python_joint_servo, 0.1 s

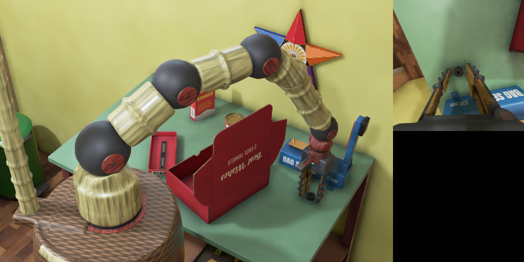R joints 47 60 19 70 1 33 -16, 495 -494 27, -1 1 -100, 52 85 1, 41. Torso joints 456. Base. Camera -898 -463 1425, 74 19 -64, 24 -97 -1
arm.servo_j([0.819, 1.042, 0.325, 1.213, 0.010, 0.570, -0.276])
arm.gripper.move(0.041)
torso.move(0.456)
base.move(0.000, 0.000, 0.000)

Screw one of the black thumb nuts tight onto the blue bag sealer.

arm.servo_j([0.819, 1.040, 0.328, 1.217, 0.010, 0.560, -0.278])
arm.gripper.move(0.019)
